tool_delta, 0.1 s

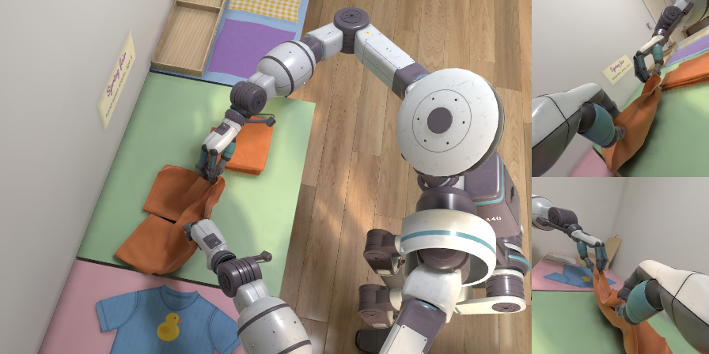R -63 1495 907, -14 84 -53, -67 -48 -57, 0, tips 20 52 152, 28 69 155, 6 66 153. L -93 1489 697, -29 91 30, 54 41 -74, 0, tips 20 -55 151, 29 -69 154, 6 -68 153. Base. Camera 2389, 5 85 52, 100 -6 0

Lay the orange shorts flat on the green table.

R506479513503498495500t505525490i501479491m501494497 L516516512504500497500t505478490i500520491m500506497 B500500500
